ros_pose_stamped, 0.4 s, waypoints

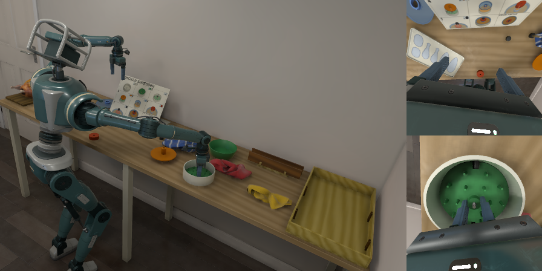R 469 -590 29, 0 0 -100, 65 76 0, 27. L 449 173 337, 0 0 -100, 0 -100 0, 110. Base. Camera -538 -1460 941, 67 58 -46, 70 -70 13
right_pose: {position: {x: 0.4689, y: -0.5897, z: 0.0294}, orientation: {x: 0.348, y: 0.937, z: -0.002, w: 0.001}}
right_gripper: {position: 0.0269}
left_pose: {position: {x: 0.4485, y: 0.1732, z: 0.3374}, orientation: {x: 1.000, y: 0.001, z: 0.000, w: 0.000}}
left_gripper: {position: 0.1100}
base: {forward: 0.0000, left: 0.0000, turn_left: 0.000}

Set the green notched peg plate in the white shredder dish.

right_pose: {position: {x: 0.4689, y: -0.5897, z: 0.0293}, orientation: {x: 0.348, y: 0.937, z: -0.002, w: 0.001}}
right_gripper: {position: 0.0389}
left_pose: {position: {x: 0.4489, y: 0.1734, z: 0.3372}, orientation: {x: 1.000, y: 0.001, z: 0.000, w: 0.000}}
base: {forward: 0.0000, left: -0.0001, turn_left: 0.000}
